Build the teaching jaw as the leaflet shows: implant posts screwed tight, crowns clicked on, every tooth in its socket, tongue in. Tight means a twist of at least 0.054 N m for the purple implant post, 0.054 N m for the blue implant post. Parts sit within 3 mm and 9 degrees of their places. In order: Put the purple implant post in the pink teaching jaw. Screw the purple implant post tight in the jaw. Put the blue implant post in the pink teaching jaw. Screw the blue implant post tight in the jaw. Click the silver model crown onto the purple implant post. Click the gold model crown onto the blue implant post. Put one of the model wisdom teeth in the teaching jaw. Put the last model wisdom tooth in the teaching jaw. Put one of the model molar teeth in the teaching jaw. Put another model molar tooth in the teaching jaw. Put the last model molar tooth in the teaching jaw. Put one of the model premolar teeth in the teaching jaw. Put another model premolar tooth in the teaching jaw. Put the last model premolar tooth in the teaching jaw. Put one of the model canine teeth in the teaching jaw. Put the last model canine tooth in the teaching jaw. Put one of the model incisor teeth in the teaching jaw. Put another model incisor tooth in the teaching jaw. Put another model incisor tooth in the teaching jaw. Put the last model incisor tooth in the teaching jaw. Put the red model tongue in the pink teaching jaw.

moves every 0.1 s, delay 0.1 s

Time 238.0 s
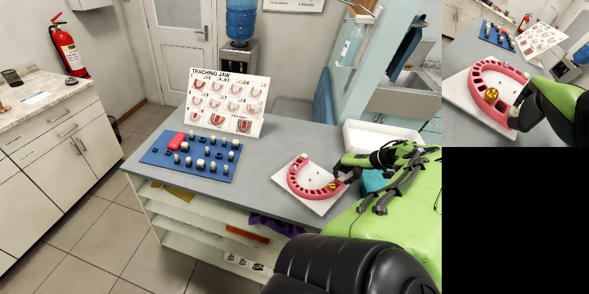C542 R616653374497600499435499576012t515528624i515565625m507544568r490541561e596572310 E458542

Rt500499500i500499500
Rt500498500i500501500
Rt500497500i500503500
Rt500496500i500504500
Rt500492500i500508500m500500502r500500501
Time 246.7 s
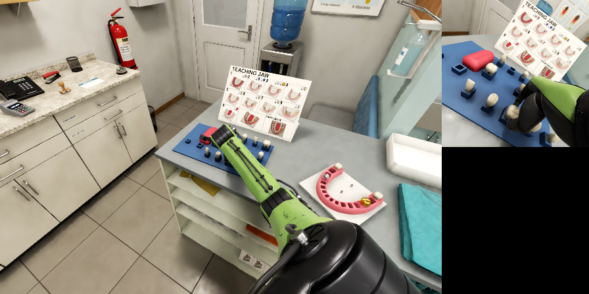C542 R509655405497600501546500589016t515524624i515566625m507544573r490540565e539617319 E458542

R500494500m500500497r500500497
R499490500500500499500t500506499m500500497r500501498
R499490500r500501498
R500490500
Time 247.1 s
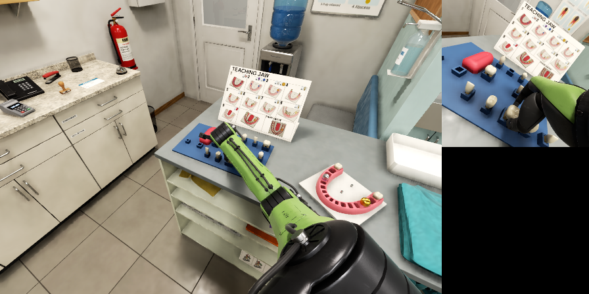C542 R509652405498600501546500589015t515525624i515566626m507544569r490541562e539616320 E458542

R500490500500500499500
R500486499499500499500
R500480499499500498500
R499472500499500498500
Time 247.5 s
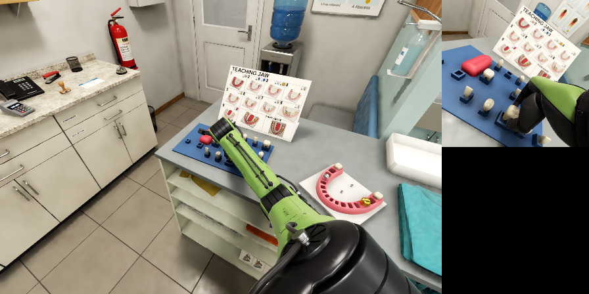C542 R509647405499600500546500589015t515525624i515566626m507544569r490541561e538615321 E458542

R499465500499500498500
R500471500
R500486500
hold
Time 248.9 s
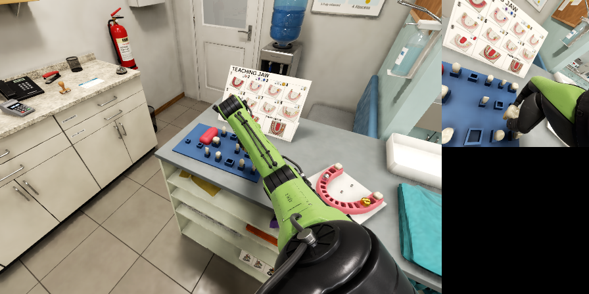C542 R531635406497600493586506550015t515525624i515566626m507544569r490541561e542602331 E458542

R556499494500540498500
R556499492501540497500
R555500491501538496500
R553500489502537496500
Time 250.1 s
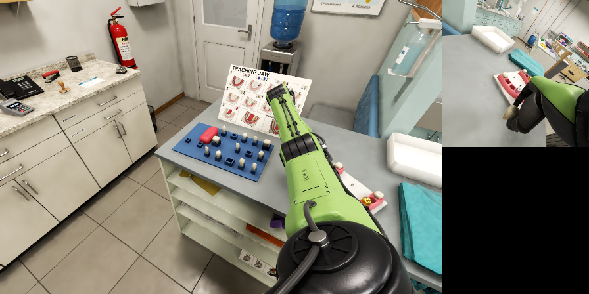C542 R573634399500600500586500450015t515525624i515566626m507544569r490541561e549586338 E458542

B521500504
B536500508
B547501511
B555501513
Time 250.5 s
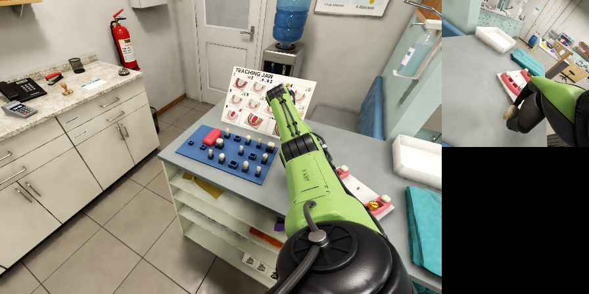C542 R573633400499600500587501450015t515525624i515566626m507544569r490541561e548586339 E458542

B559501512
B557501511
B551501511
B542500509
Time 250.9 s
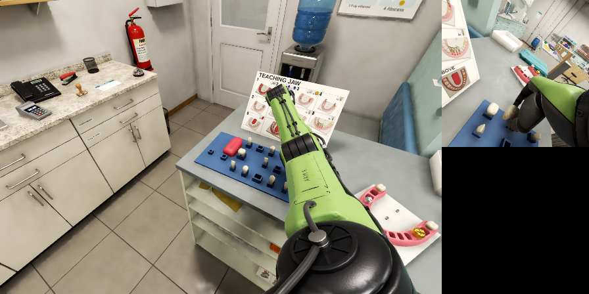C542 R573634399500600500587500450015t515525624i515566626m507544569r490541561e547586339 E458542

B530500505
B515500503
B504500497
B500500484
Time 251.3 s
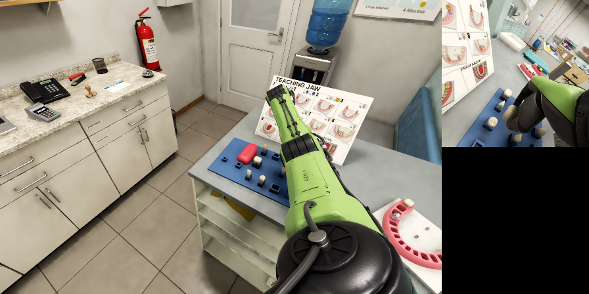C542 R574634399500600499587500450015t515525624i515566626m507544569r490541561e550586337 E458542

B501500469
R501500501 B502500455
R501501501 B502500444
R502500500 B503500436
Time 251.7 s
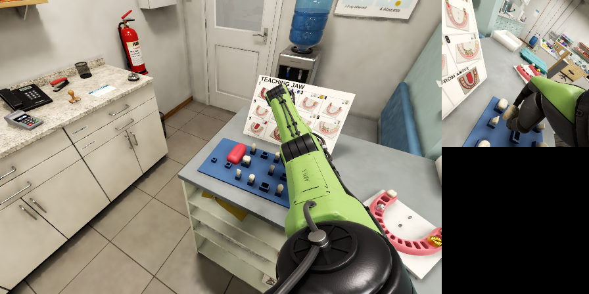C542 R573633399500600500587500450015t515525624i515566626m507544569r490541561e549586338 E458542

B503500430
B503500427
B503500426
B503500429
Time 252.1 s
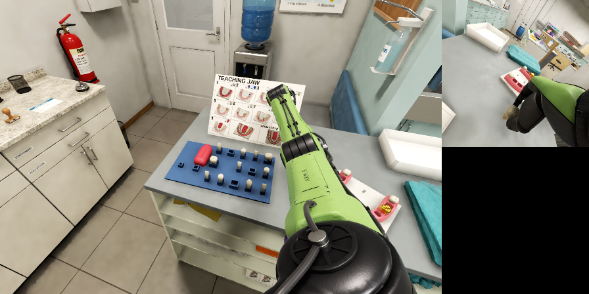C542 R574634399500600500587500450015t515525624i515566626m507544569r490541561e552586337 E458542

B503500436
B503500444
B502500455
B502500468
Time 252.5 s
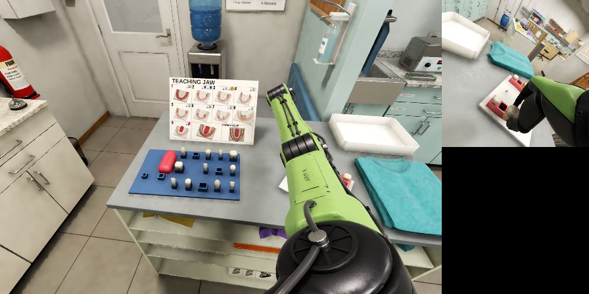C542 R574634399500600500587500450015t515525624i515566626m507544569r490541561e550586337 E458542

R498500500 B501500482
R497500500
hold
hold
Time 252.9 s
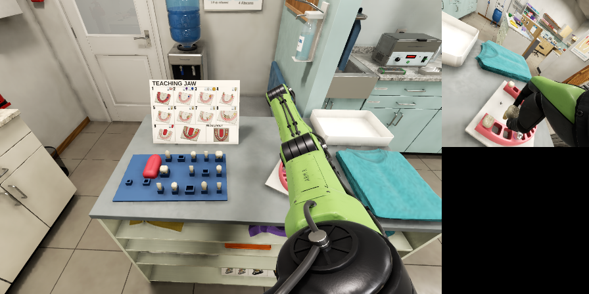C542 R573634399500600500587500450015t515525624i515566626m507544569r490541561e549586338 E458542

hold
hold
R495509502502498499500
R490517504503497498500
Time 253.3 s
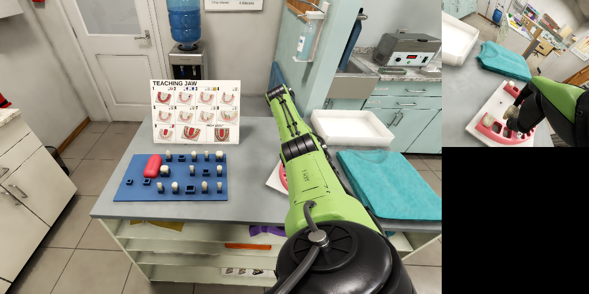C542 R573634399500600500587500450015t515525624i515566626m507544569r490541561e549586338 E458542

R491522503
R496520501501499500500
R499513500501499500500
hold
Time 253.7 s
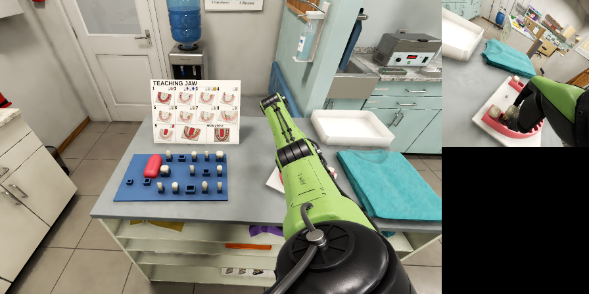C542 R570643400501600503588500453015t515525624i515566626m507544569r490541561e546591337 E458542

hold
hold
hold
R500502500501501500500
R501505499501502500500
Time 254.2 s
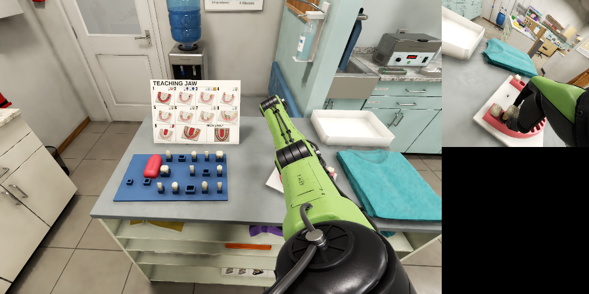C542 R570643400502600503588500453015t515525624i515566626m507544569r490541561e546591337 E458542

R501509499
R500511499501500500500
R500513499
R500512500501500500500
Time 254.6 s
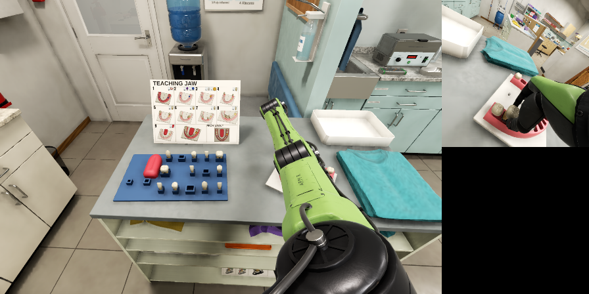C542 R571647400502600504587501452015t515525624i515566626m507544569r490541561e545591336 E458542

R499510500501500500500
R499508500501500500500
R500505500
hold
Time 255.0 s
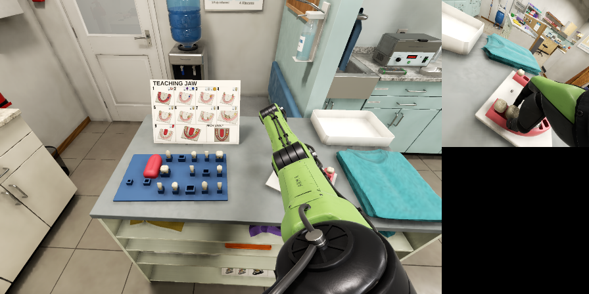C542 R571652400502600506588501452015t515525624i515566626m507544569r490541561e544592336 E458542

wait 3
Rt500503499i500497499
Rt501500500i500499500
Rt500498500i500502500
Rt500497500i500503500
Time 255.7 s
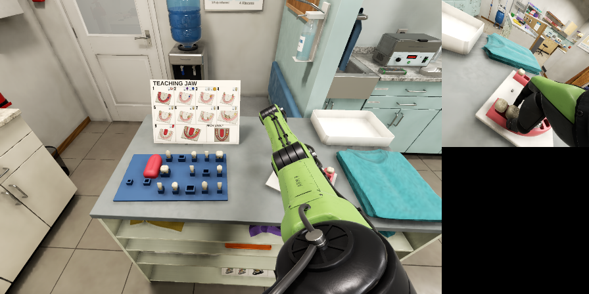C542 R571652400501600506587502452017t516523624i515567626m507544569r490541561e544592336 E458542

Rt500496500i500504500
Rt500493500i500509500m500500501r500500501
Ri500509500m500500502r500499503
R500499500m500500504r500499504
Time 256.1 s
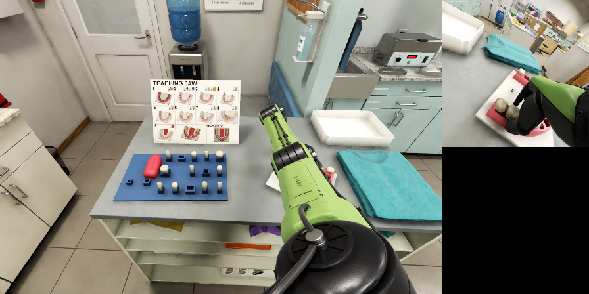C542 R571652400501600506587502452028t515517624i515575626m507544569r490541562e544592336 E458542

Rt500499500m499500504
Rr500500502
Rm500500502
Ri500499500r500500501
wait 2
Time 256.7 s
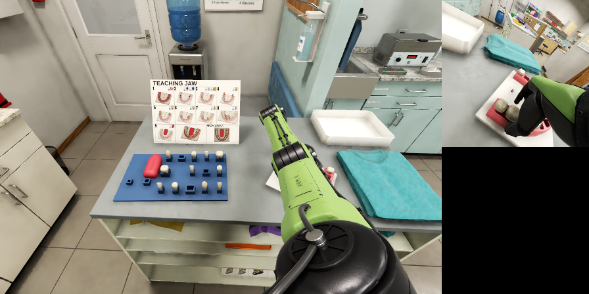C542 R571652400501600506587502452030t515516624i515577626m506543574r490540566e544592336 E458542

R500495500
R500488500499500500500
R500476500498500501500
R499463500497500501500
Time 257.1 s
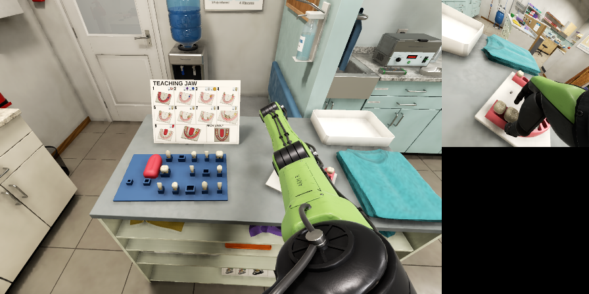C542 R571648400501600505587501451029t515516624i515577626m506543574r490540566e545592336 E458542

R487461503497492502500
R467470509497477504500
R450484511496466505500
R442494510497460504500
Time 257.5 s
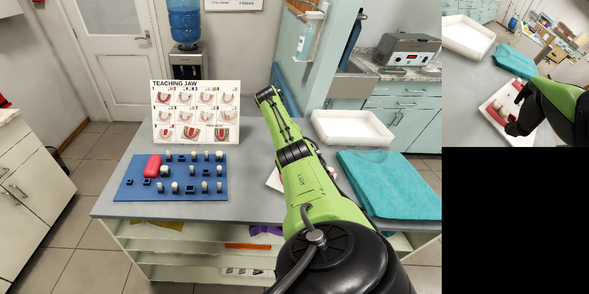C542 R558633404496600499598504479029t515516624i515577626m506543574r490540566e545592336 E458542

R439499509498458504500
R439501508499458504500
R438500507501458503500
R438500505502458502500
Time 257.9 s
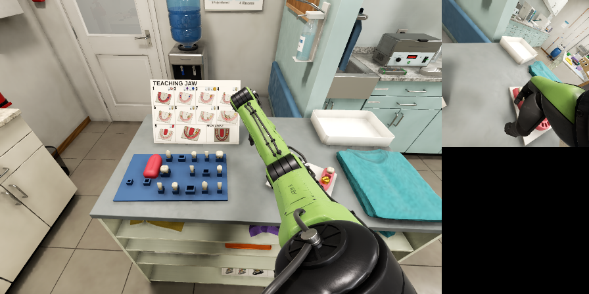C542 R532633406494600494591508541029t515516624i515577626m506543574r490540566e540601332 E458542

R437500503503458501500
R437500501505458500500
R442500499505462499500
R451500497505469499500
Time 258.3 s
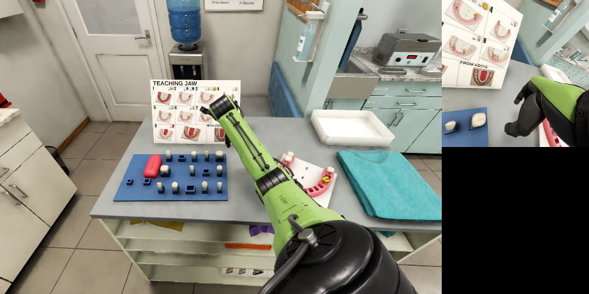C542 R507633407498600497551504586029t515516624i515577626m506543574r490540566e533609328 E458542

R465500497504479499500
R483500499502490500500
hold
hold
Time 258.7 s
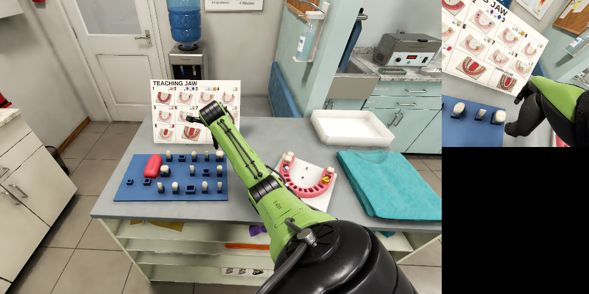C542 R498633406499600500533500594029t515516624i515577626m506543574r490540566e531611326 E458542

R499500500
hold
hold
B499500509
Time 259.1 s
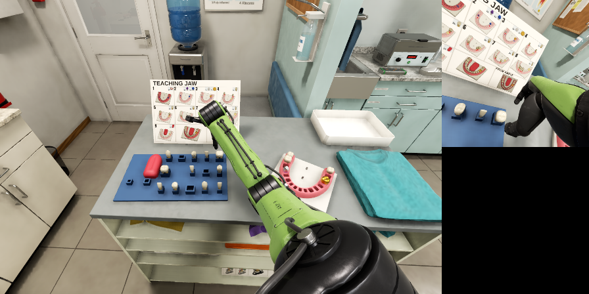C542 R498633406499600500533500594029t515516624i515577626m506543574r490540566e530611326 E458542

B497500525
R499500500 B495500543
R498500499 B493500556
R498499499 B492500564
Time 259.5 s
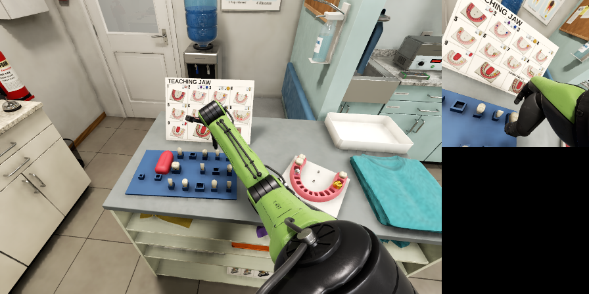C542 R497633406498600500533500594029t515516624i515577626m506543574r490540566e532611325 E458542

B492500566
B492500563
B493500554
B495500541
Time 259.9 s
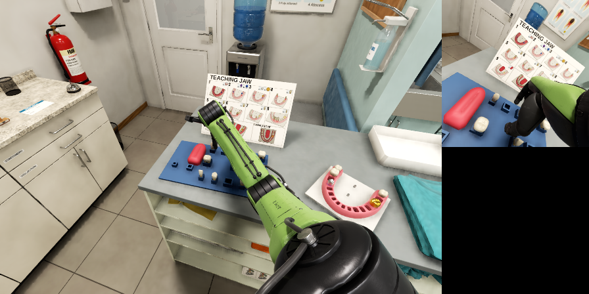C542 R497633406498600500533500594029t515516624i515577626m506543574r490540566e530611326 E458542

B497500523
R501501500
R502501500
hold
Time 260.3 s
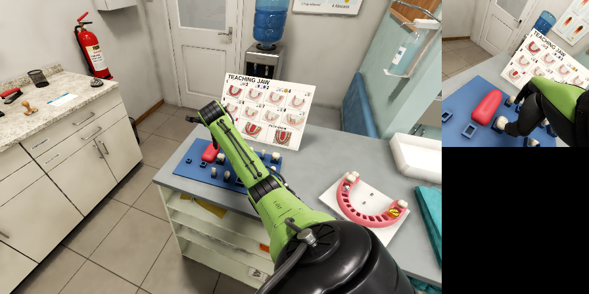C542 R498633406499600500533500594029t515516624i515577626m506543574r490540566e530611326 E458542

hold
hold
R503518500
R506535500
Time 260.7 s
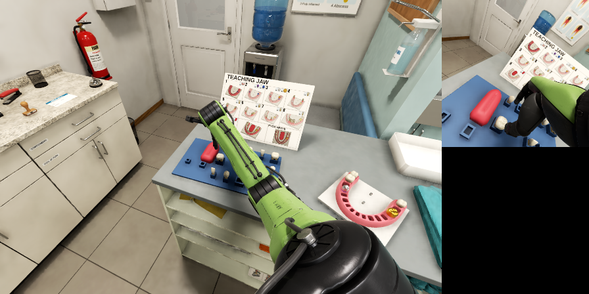C542 R498634406499600501533500594029t515516624i515577626m506543574r490540566e531611326 E458542

R505540500500500501500
R502535500501500502500
R501527499501500502500
R500518499
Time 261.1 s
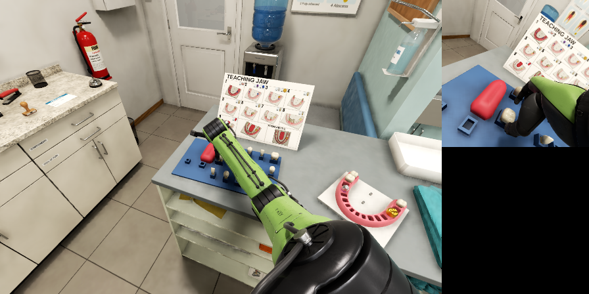C542 R500651406497600501533500594029t515516624i515577626m506543574r490540566e533616321 E458542

R500509500
R499503500
R499500500
hold
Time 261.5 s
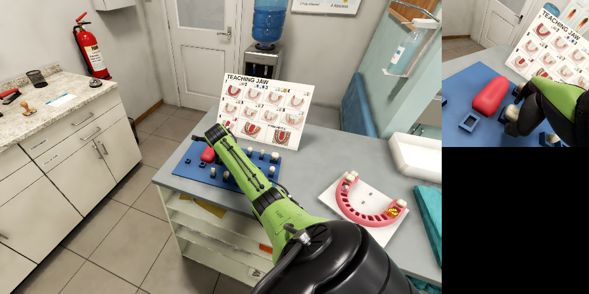C542 R499654406496600501533501594029t515516624i515577626m506543574r490540566e533617320 E458542

hold
R498500499500500501500t500505500i500494500
R497500499
Rt500505500i500493500
Rt500504500i500493500
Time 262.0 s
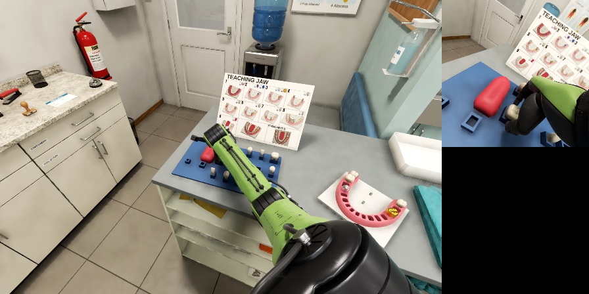C542 R499654406495600501533501594022t516521625i515571626m507543574r490540566e533617320 E458542

Rt500504500i500493500
Rt499504500i500493500
Rt500505500i500498499
Rt500501500i500495499
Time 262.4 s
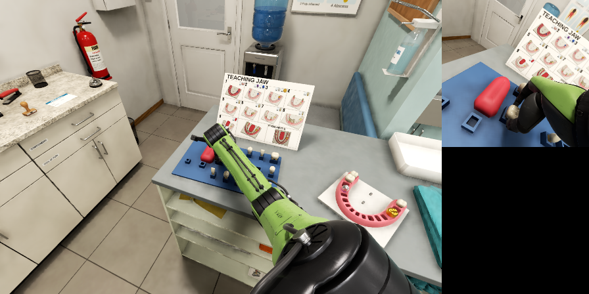C542 R498654406495600501533501594016t515524625i515566626m507543574r490540566e533617320 E458542

R500499499t500504499i501492498m500500498r500500499
Rm500500497r500500497
Rt500505499m500500497
R500499500i501494499m500500497r500500497
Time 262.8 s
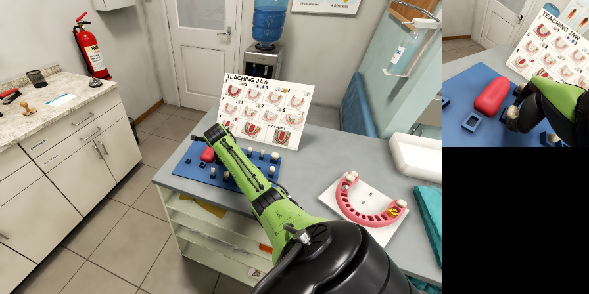C542 R499654406495600501533501594016t515524625i515565626m507544572r490541563e533617320 E458542

R500496499
R500492499500500500500
R500490500
R500490500500500499500m500500498r500501499
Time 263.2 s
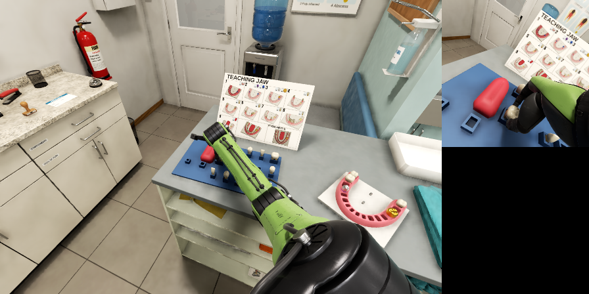C542 R499651406496600501533500594016t515524625i515564626m507544570r490540562e533617321 E458542

R499490500
R499489500
R500483500500500499500
R500475500499500498500
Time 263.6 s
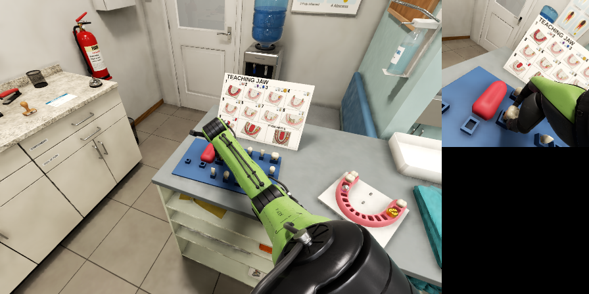C542 R499647406497600501533500594016t515524625i516564626m507544568r490541561e533616321 E458542

R500468500
R499467500499500498500
R500479500
R500492500
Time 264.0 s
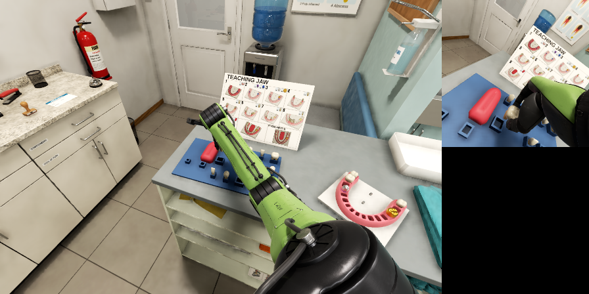C542 R498634406499600500533500594016t515524625i516564626m507544568r490541561e531612325 E458542

hold
hold
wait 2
Rt501505499
R499500500
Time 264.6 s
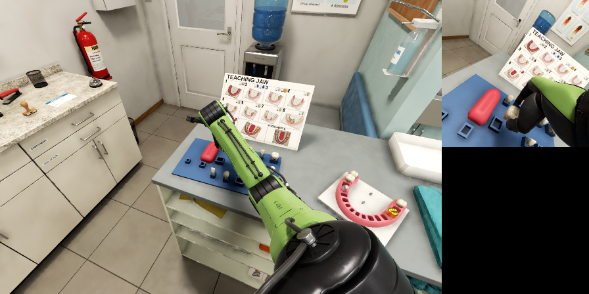C542 R499633406500600500533500594016t515523625i516564626m507544568r490541561e531611326 E458542

hold
hold
hold
R516501511511498500500
R533502522522495499500
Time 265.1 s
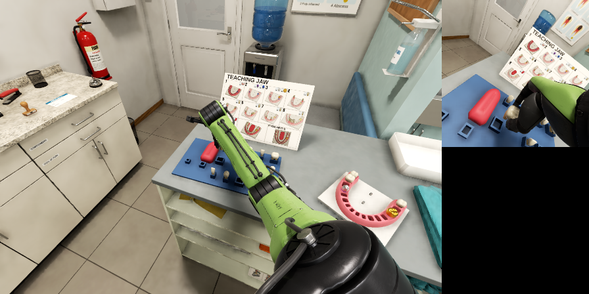C542 R499633407499600502533499594016t516523625i516564626m507544568r490541561e534612325 E458542

R542501523527490497500
R542500519527485496500
R538500513524481495500
R532500508519479495500
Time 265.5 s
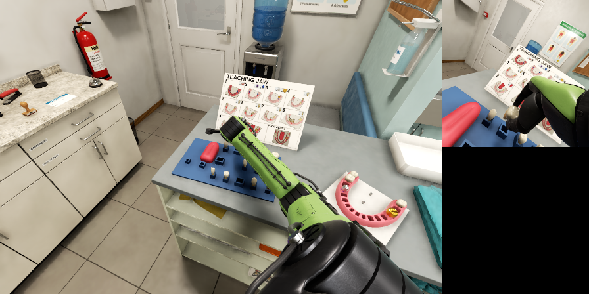C542 R516634417500592539516462591016t516523625i516564626m507544568r490541561e561610317 E458542

R529501503515476494500
R527501501510475494500
R526500498506475494500
R525500497502474494500
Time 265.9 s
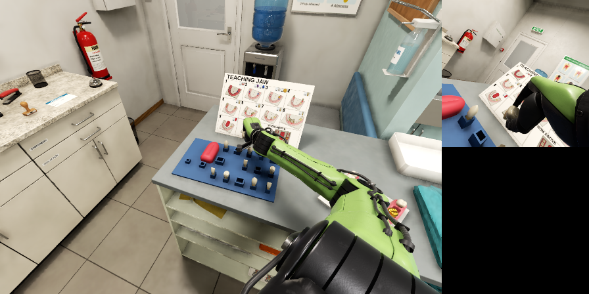C542 R529634420491583555480445581016t516523625i516564626m507544568r490541561e582593314 E458542

R527500495498475495500
R531499494495477495500
R535499492492479495500
R540499488490480495500
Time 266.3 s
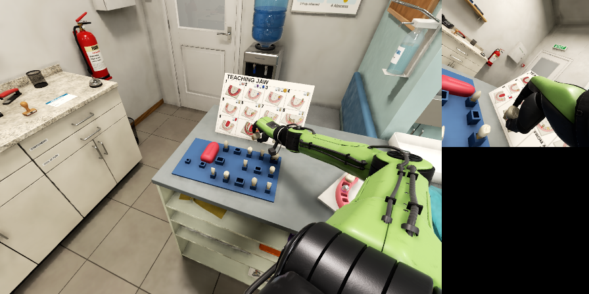C542 R541634417480586547449450570016t516523625i516564626m507544568r490541561e589574317 E458542

R547499484488483495500
R553499480486486495500
R556499476485490496500
R557499473485494496500
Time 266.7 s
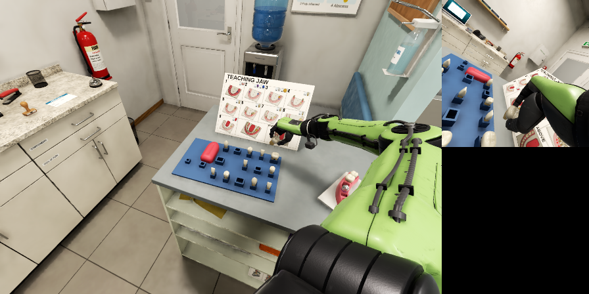C542 R559634410477593528431464563016t516523625i516564626m507544568r490541561e589565320 E458542

R557499471486497496500
R556499470487499496500
R555499468489501496500
R555500466490503496500
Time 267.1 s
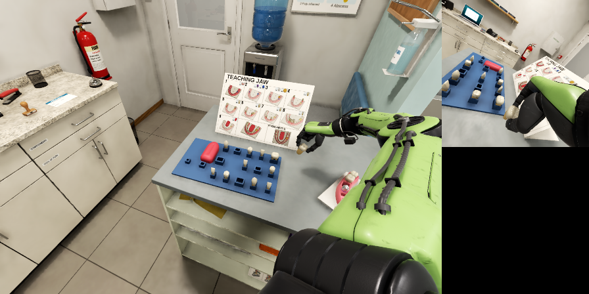C542 R587634396482598505426483565016t516523625i516564626m507544568r490541561e589563320 E458542

R554501464490505496500
R551501464491506496500
R543501466493506496500
R534500472495505497500
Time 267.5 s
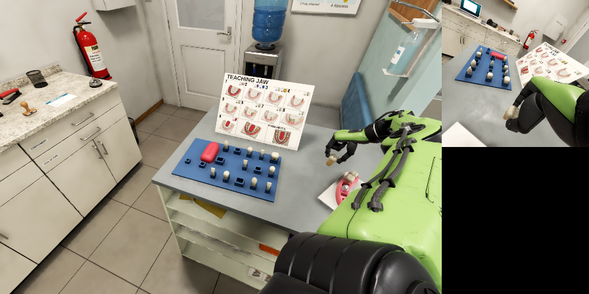C542 R607634382487599494430495571016t516523625i516564626m507544568r490541561e591566317 E458542

R519501483497503498500
R506501494
hold
hold
